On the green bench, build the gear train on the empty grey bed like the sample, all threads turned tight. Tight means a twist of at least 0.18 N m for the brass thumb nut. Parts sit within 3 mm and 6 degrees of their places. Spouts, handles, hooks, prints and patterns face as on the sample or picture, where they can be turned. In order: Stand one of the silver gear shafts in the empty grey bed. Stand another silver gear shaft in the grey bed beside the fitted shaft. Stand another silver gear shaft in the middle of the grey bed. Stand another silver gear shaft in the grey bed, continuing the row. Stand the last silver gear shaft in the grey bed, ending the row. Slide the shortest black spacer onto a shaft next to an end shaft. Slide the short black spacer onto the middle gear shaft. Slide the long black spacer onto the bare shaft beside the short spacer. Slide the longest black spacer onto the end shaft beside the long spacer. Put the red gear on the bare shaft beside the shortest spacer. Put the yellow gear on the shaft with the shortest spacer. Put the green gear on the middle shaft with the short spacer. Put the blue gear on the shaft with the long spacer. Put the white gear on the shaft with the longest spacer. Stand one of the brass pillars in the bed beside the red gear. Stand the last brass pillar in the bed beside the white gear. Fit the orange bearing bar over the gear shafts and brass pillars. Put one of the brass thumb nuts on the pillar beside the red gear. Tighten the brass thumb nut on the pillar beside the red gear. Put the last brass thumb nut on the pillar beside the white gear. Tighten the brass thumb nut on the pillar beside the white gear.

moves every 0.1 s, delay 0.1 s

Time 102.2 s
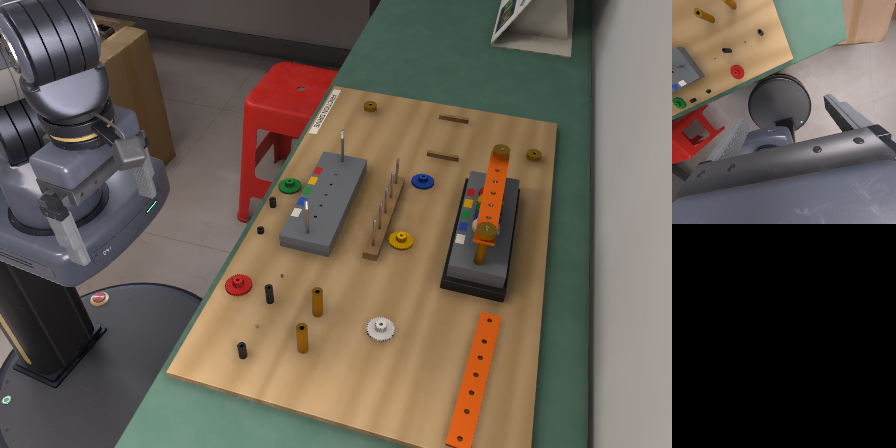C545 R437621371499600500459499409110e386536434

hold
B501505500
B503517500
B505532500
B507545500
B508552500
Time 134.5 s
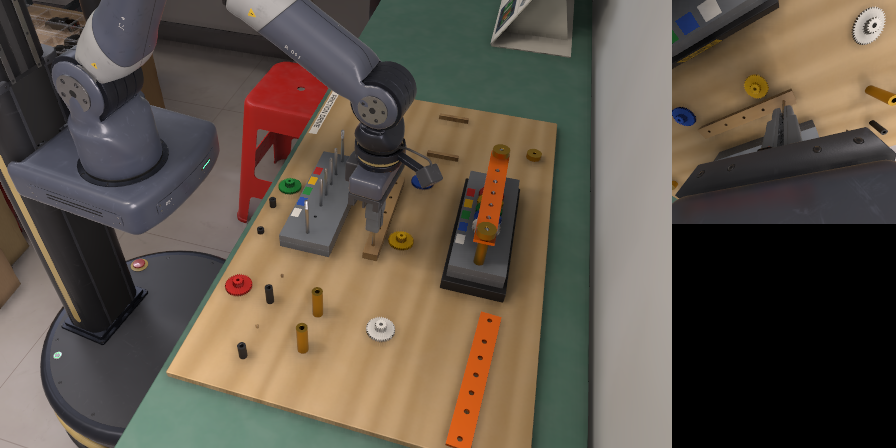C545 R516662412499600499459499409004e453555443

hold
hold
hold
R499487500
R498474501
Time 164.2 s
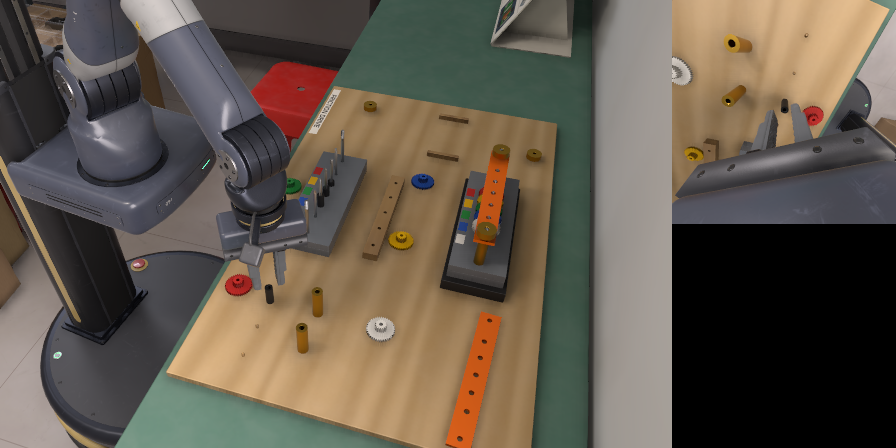C545 R476664386500600500404500472023e434548433

R499507501
R498514501
R499515501
R500510500
R499506500
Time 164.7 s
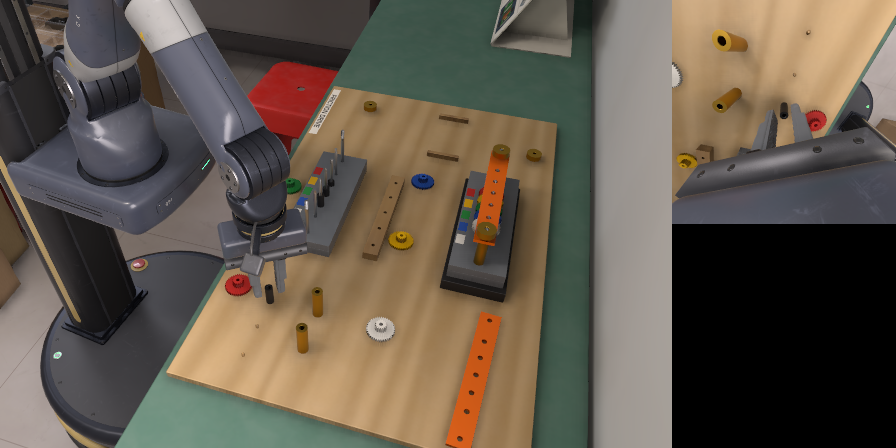C545 R476670387500600500404500472023e436550431

R499502500
hold
R500499501500500500477
hold
hold
hold
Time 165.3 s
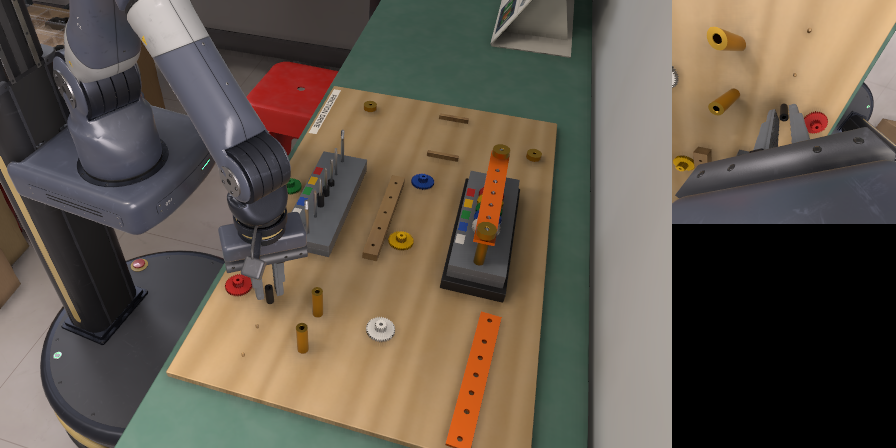C545 R476671387500600500404500472011e437551431

hold
hold
R500487500
R500475501
R503467509
R507464519
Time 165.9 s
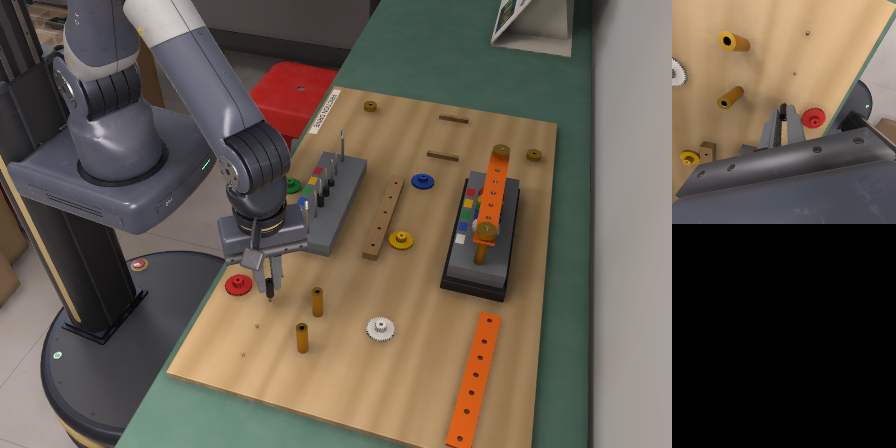C545 R476664387500600499404500473011e433547435

R510464529
R513467535
R515468539
R515470539
R515474539
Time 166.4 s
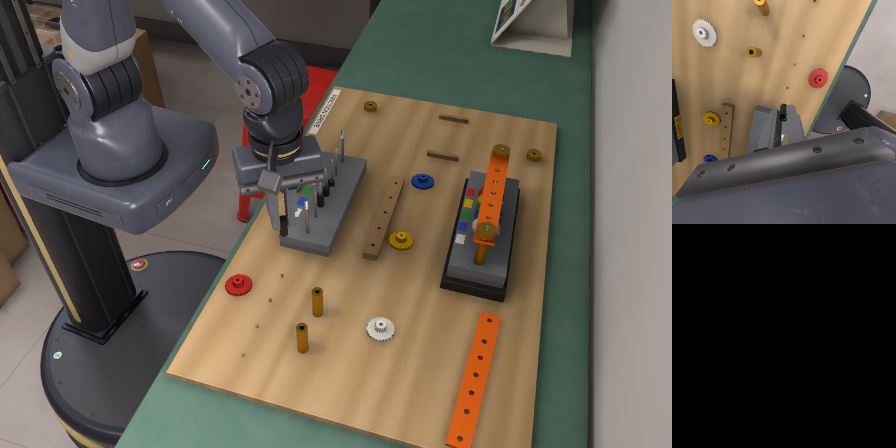C545 R484645404500600499404499473011e426541450

R516480539
R516495539
R515510536
R509520523
R503521509
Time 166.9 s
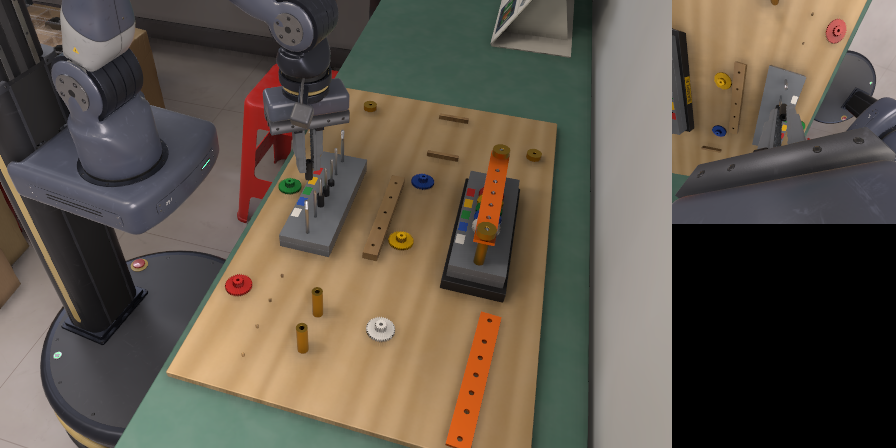C545 R492644425499600499404499472011e427540456

R500513502
hold
hold
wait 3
R500500499
hold
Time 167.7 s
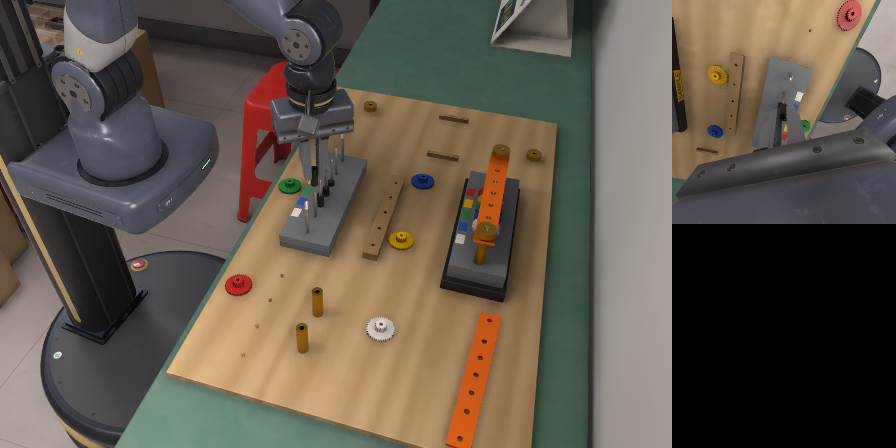C545 R493647426500600499404500473011e429541455

hold
R499499499
hold
R499500500
R499504500
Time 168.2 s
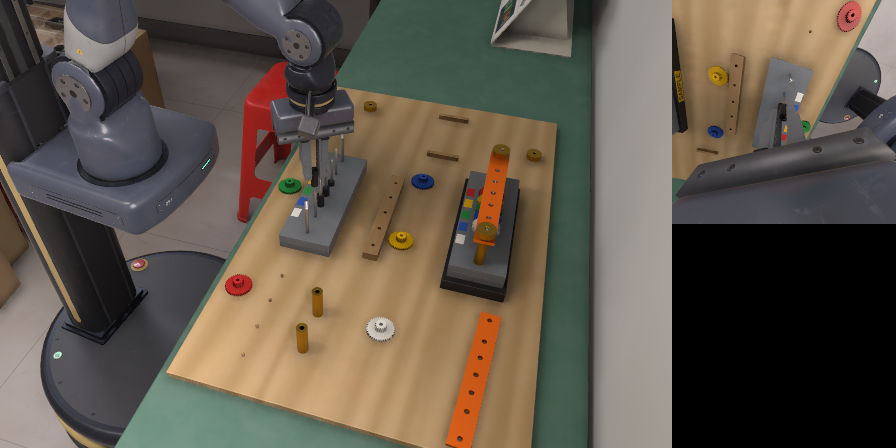C545 R493647425500600499404500473011e429541455

R499507500
R499508500
R500508500
R500513500
R499519500
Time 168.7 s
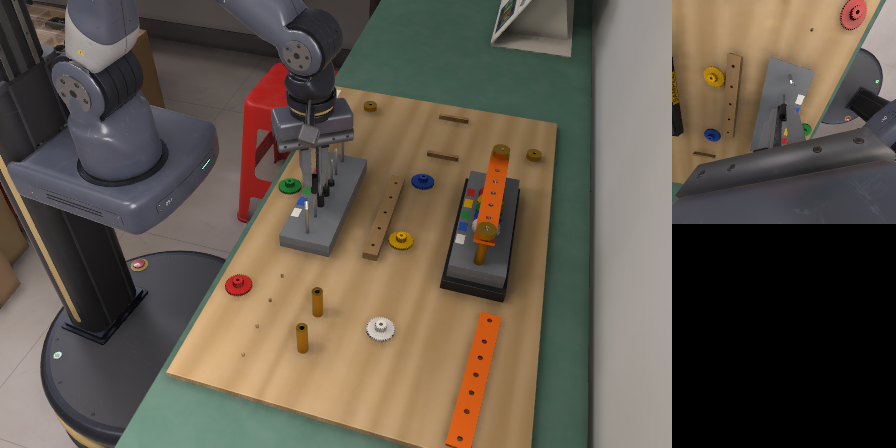C545 R493652425500600499404500473011e432542454

R499524500
R499526499
R500521499
R500514500
R499507500
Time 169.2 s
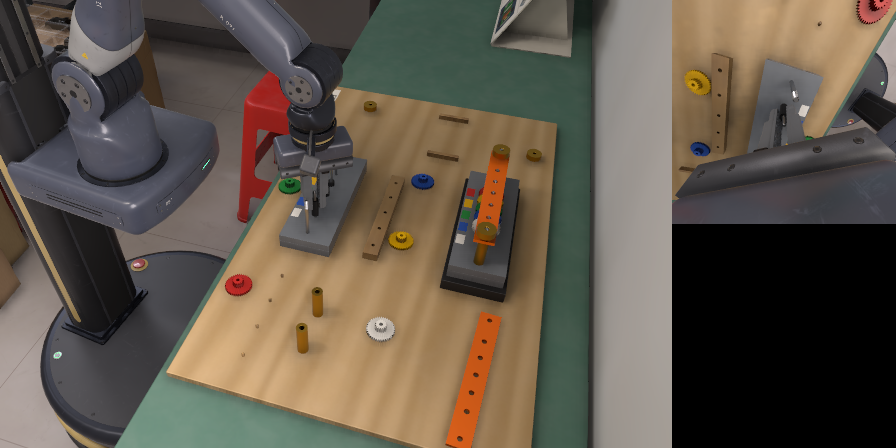C545 R493664425500600499404500472011e438545451

hold
hold
hold
R499500500500500501510
R499500500500500501509
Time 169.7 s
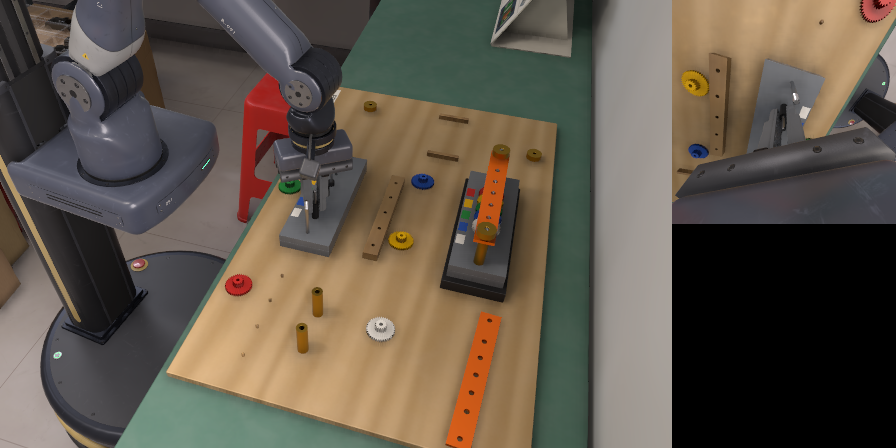C545 R492664425499600499404499472015e439545451

hold
hold
R500492500500500500507
R500480500
R497471498
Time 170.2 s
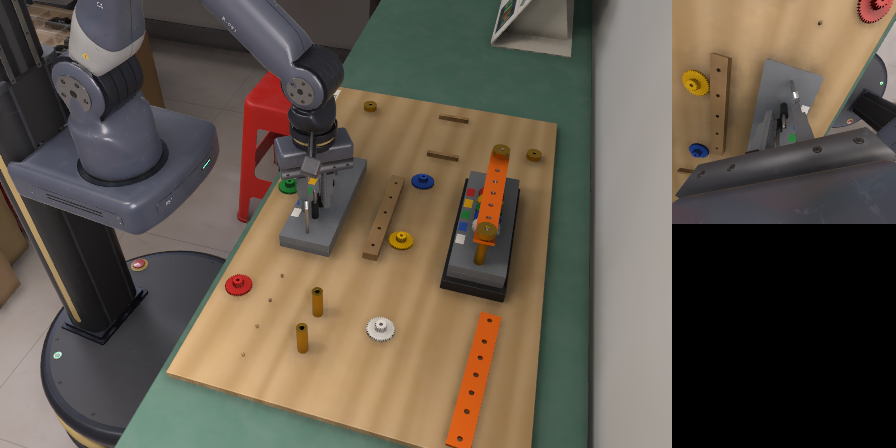C545 R493661425499600499404499472027e437544452

R494467495
R487471486
R477479474
R471493468
R472509468
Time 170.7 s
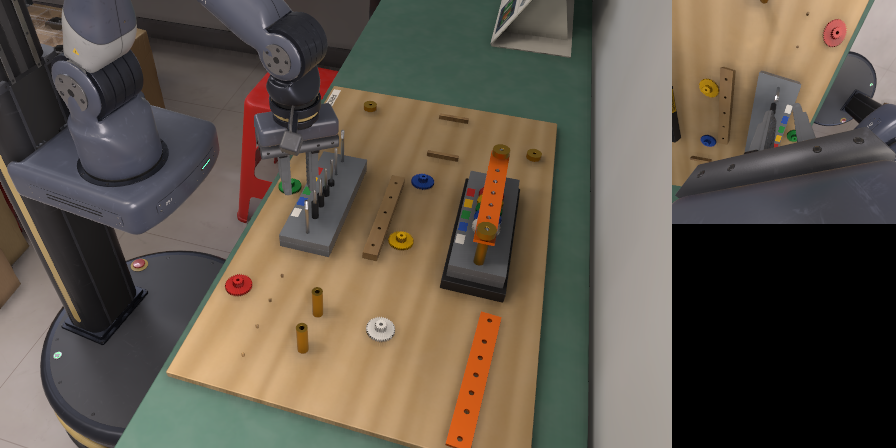C545 R484648416499600500404499473027e426540453

R473521469
R473526469
R473528469
R473529470
R477526474
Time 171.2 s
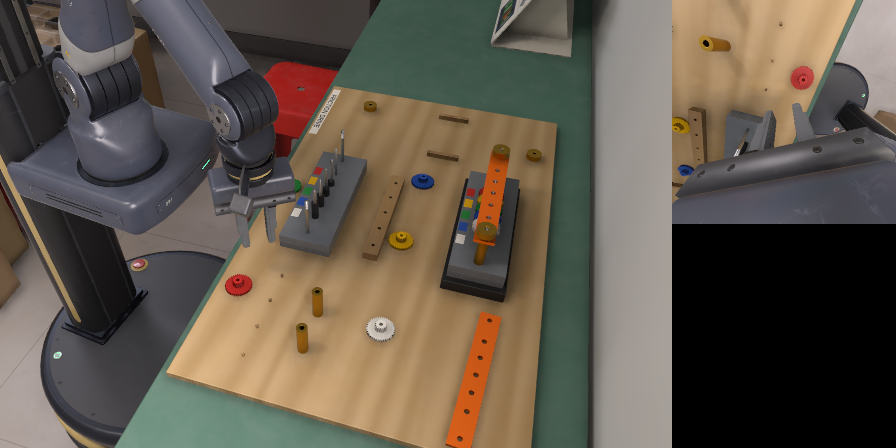C545 R469662399499600500404499472027e428543442

R482521480
R488514487
R495506495
hold
hold
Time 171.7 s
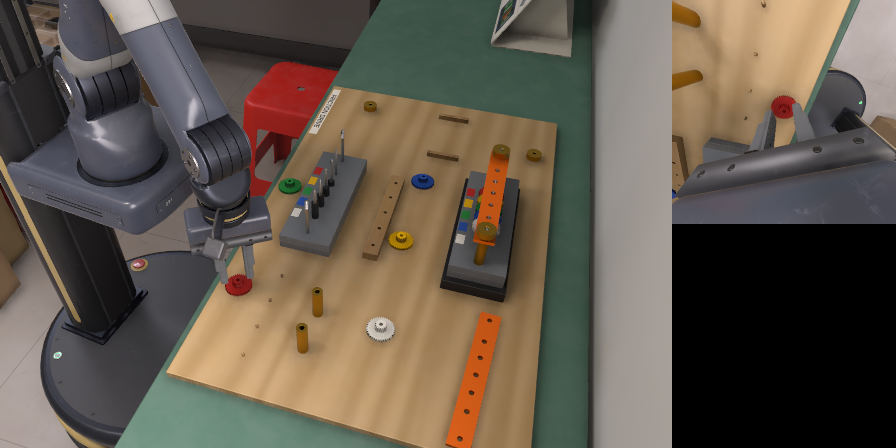C545 R464669393499600500404499472027e429546436

hold
hold
R499509501
R499517501500500500473
R499513501
hold
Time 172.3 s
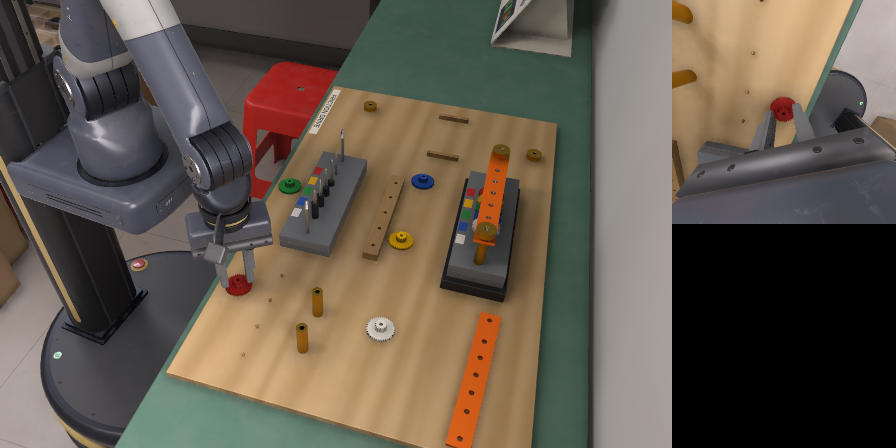C545 R464673394499600500404499472023e431547433

hold
R500500500
hold
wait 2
R500486501
R502473504
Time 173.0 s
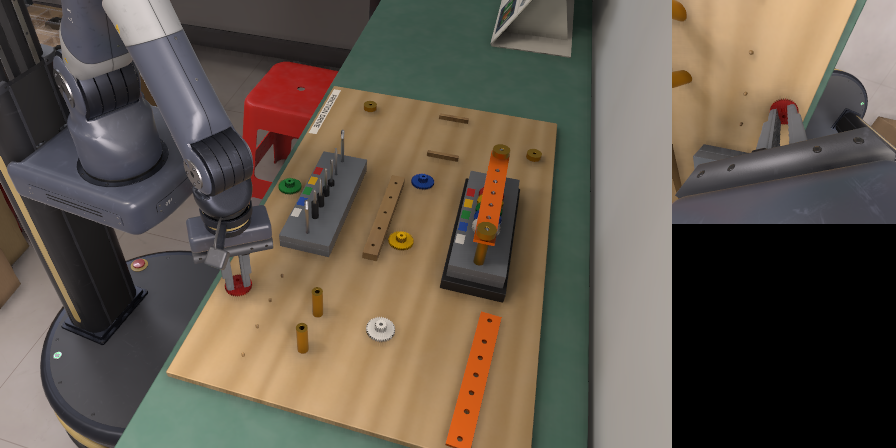C545 R464673394499600500404499472013e430546435

R509469516
R518471529
R523472538
R525474541
R526475542
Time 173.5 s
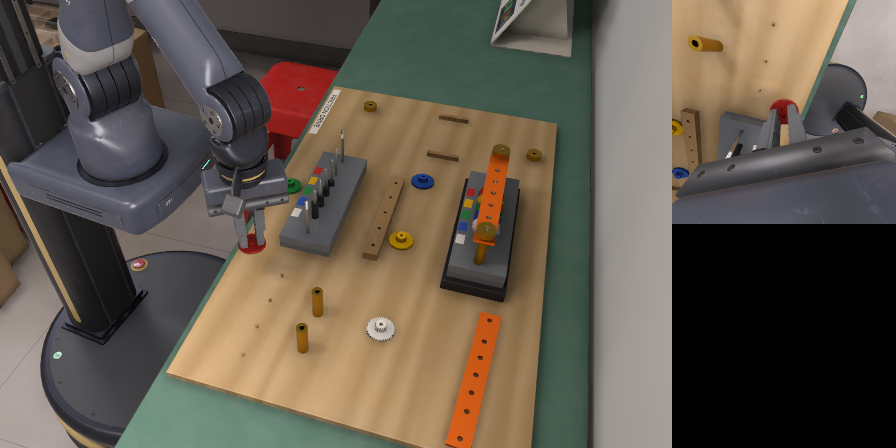C545 R472657407499600499404498472013e425540449

R526476542
R526478543
R527481544
R529489545
R529498546
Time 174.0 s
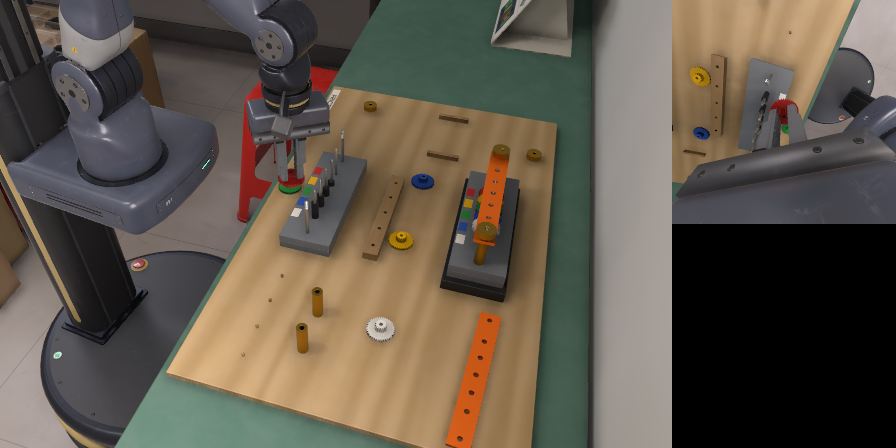C545 R487646430499600499404499473013e424539459

R529503546
R527504544
R520509531
R511512517
R505509508
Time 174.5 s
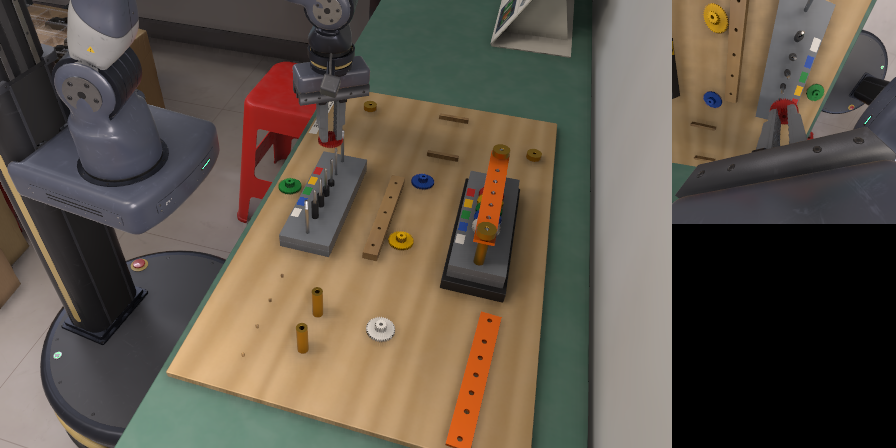C545 R500648451499600499404498472013e433541463

R501503502
hold
hold
R499504499
R500509499
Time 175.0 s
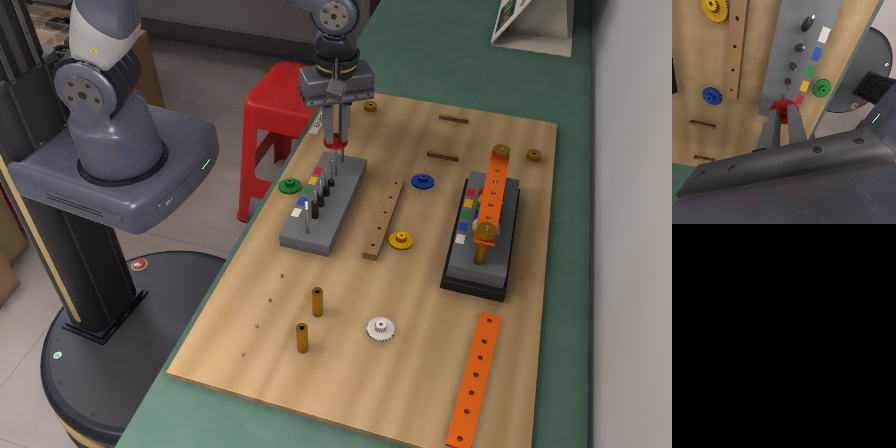C545 R501650452499600499404499472013e434541463

R500511499
R500509500
R499505500
hold
hold
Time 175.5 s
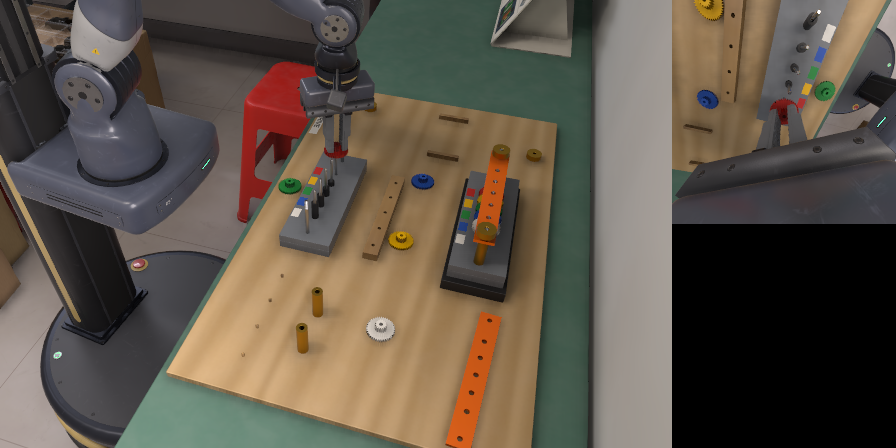C545 R501655452499600499404499472013e436542462

hold
R500508499
R500517500
R500523500
R499524500
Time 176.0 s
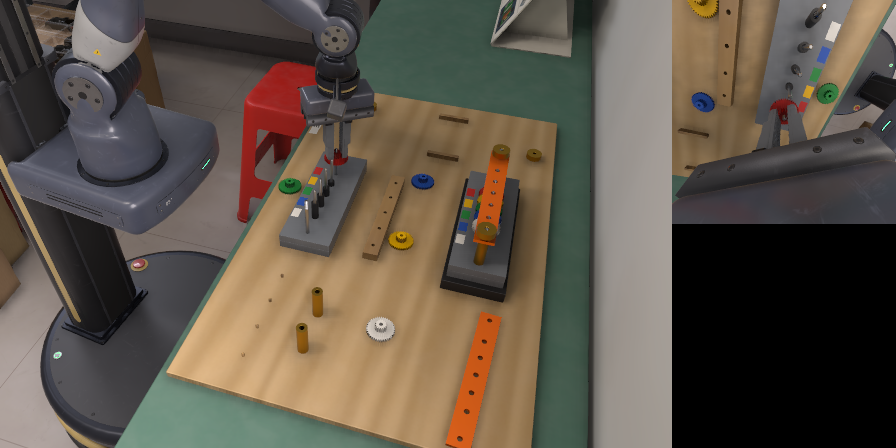C545 R501661452499600499404499472013e441544462

R499520499
R499513499
R499506500
R499502500
hold
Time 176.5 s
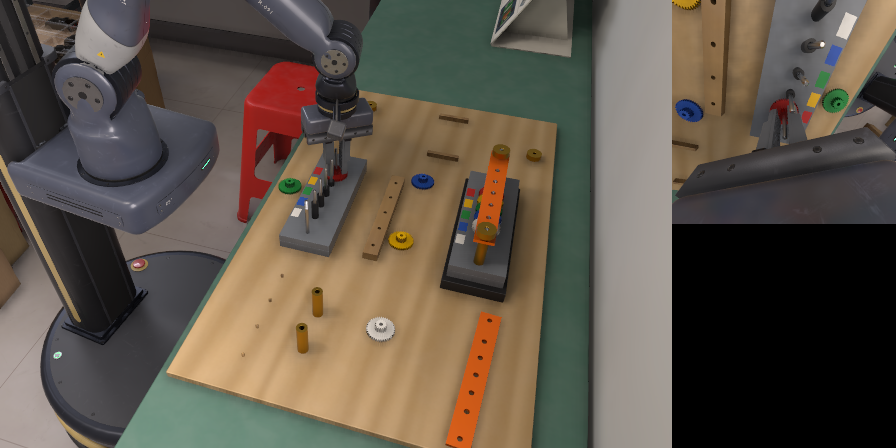C545 R501667452499600499404499472013e445546461

hold
R499500500500500500510
R499500500500500500509
hold
hold
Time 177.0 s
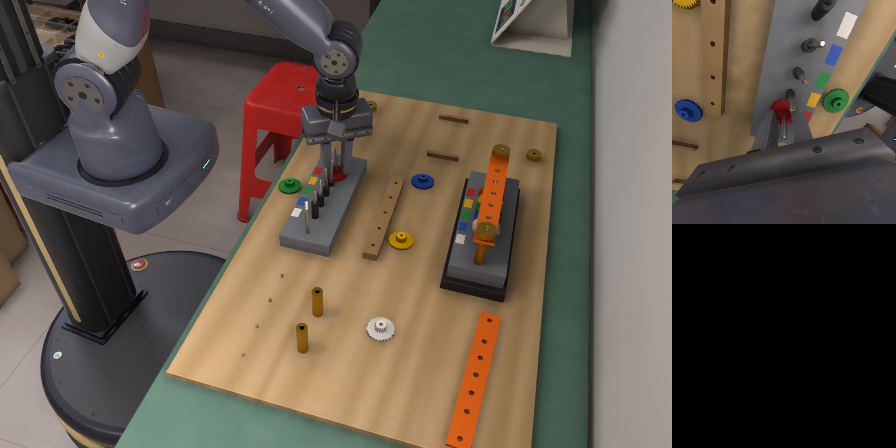C545 R501667452499600499404499472022e445546461

R500493499
R500480499
R501469497500499500505
R503463495500498500500
R508468488500497500500
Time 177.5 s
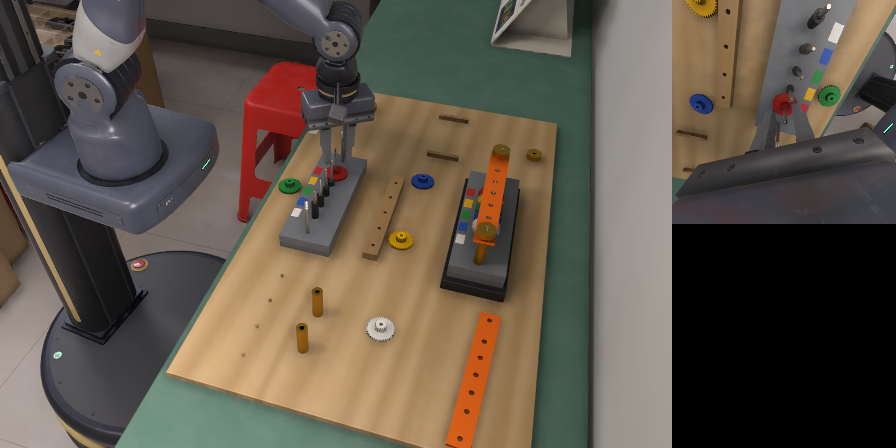C545 R502656451499600499404499471027e438543462

R515481478500494500500
R522498470500492500500
R526511466500490500500
R526519464500490500500
R526522464500490499500
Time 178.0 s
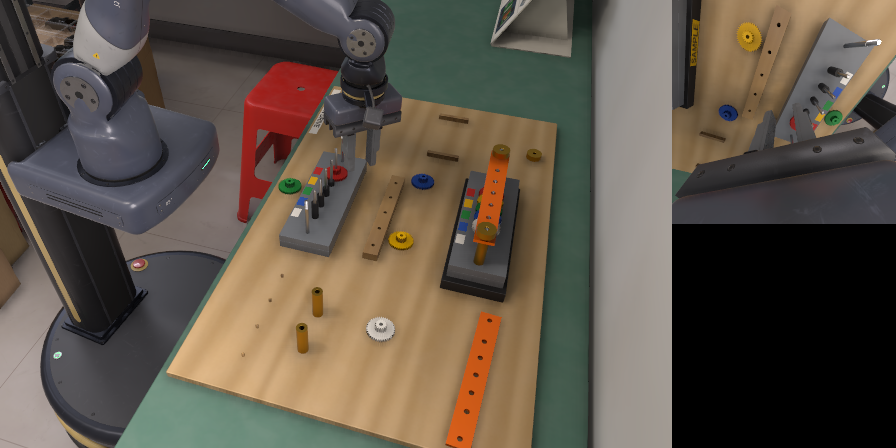C545 R514656435499600499410499457027e447548455

R526523464500490499500
R526523465500490499500
R523521469500491500500
R517517476499493500500
R511511485499496499500
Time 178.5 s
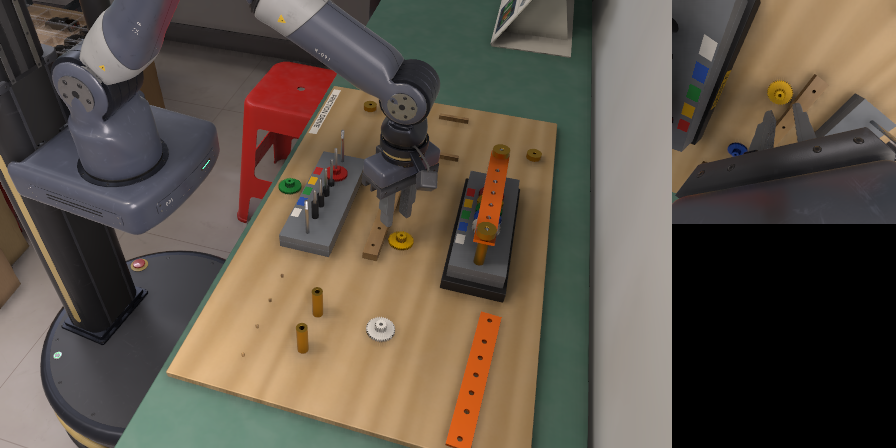C545 R527667418499600500418499442027e462561444

R504505494
hold
hold
hold
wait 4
R498505501
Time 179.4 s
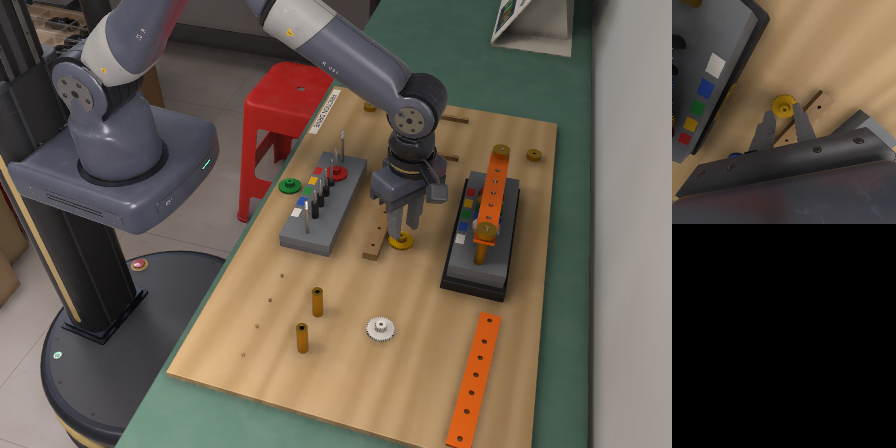C545 R528669417500600499419499441027e463562443

R498510501
R499511500
R499508500
R499504500
R499501500
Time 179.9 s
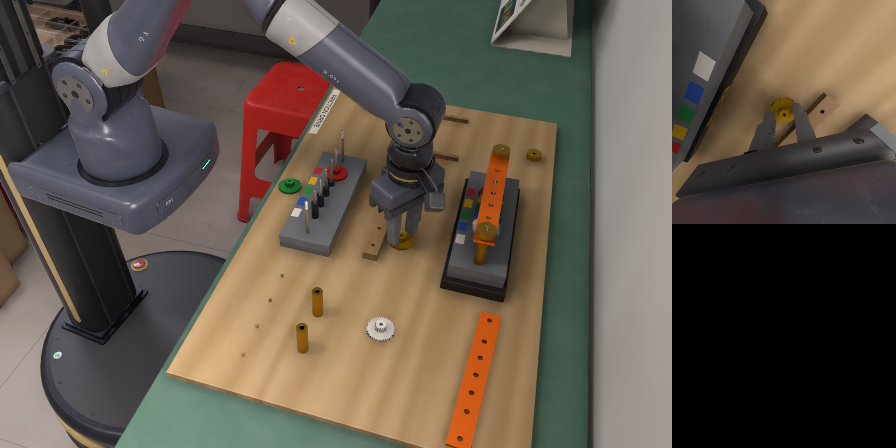C545 R528674417499600499419499441027e464564443

hold
R499499500500500500473
hold
hold
hold
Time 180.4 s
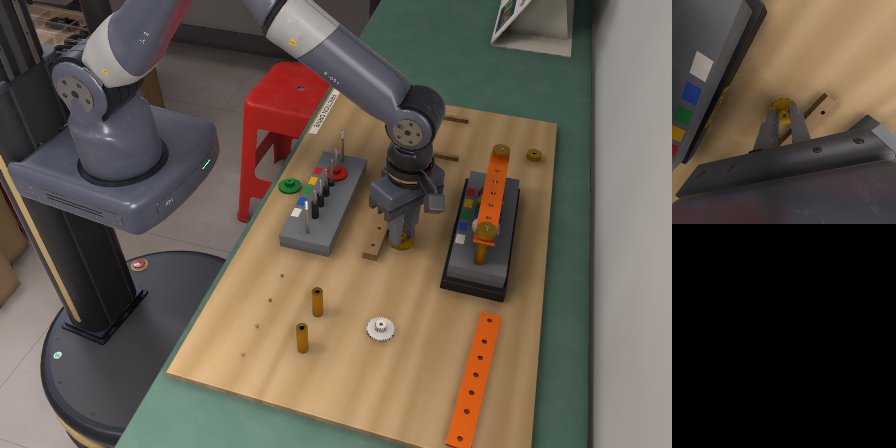C545 R528674417499600499419499441014e465564443

hold
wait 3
R498488500
R496477502500501500500
R489472510500505500500
R480473519500510500500
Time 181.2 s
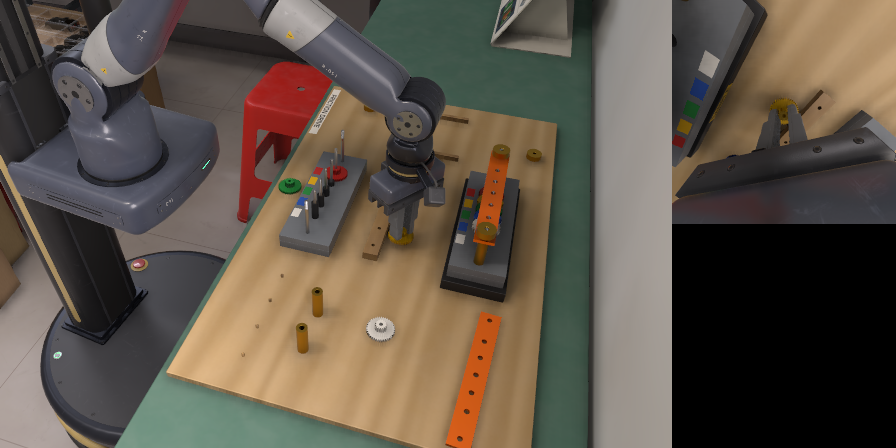C545 R527668418499600499418499443014e460560445

R474474525500513500500
R471476528500515500500
R469478529501516500500
R469479530501516501500
R468481530501516501500
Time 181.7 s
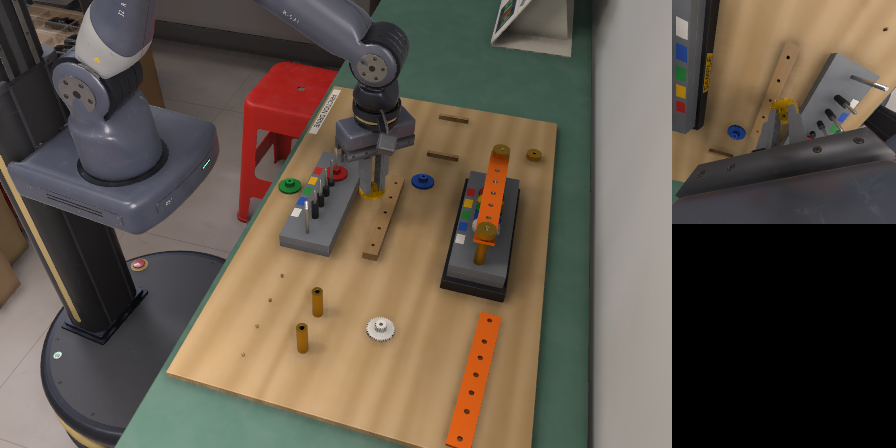C545 R510653434500600499405499469014e444546455

R470485528500515500500
R475491524500513500500
R483499517501509501500
R491501508501505501500
R497500502
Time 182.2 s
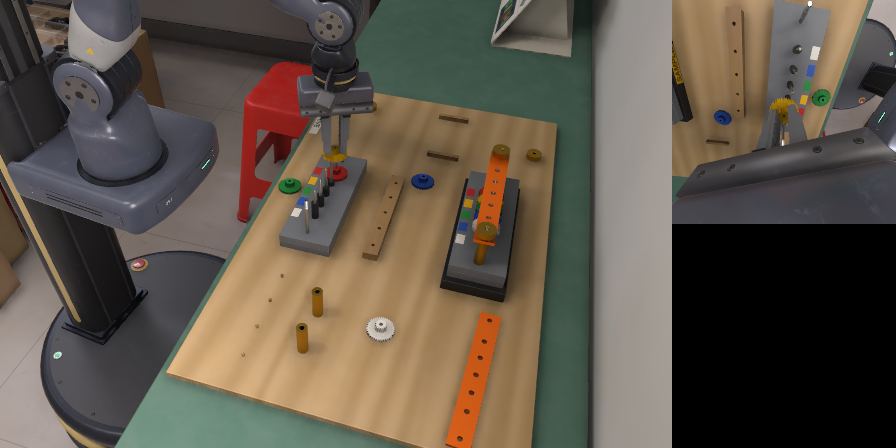C545 R500650445499600500401499489014e433541460

R499500500
hold
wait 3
R500500499
hold
hold
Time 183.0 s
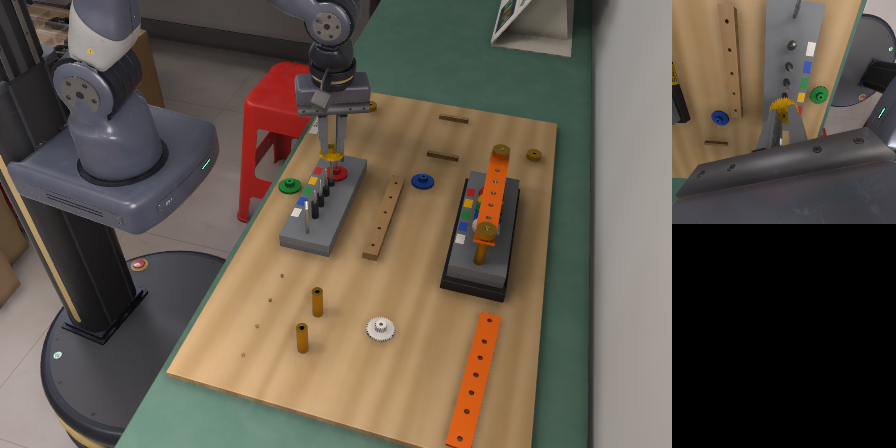C545 R500650445499600500401499489014e433541460

hold
R499504500
R499508500
R499510500
R499509499
R499505499
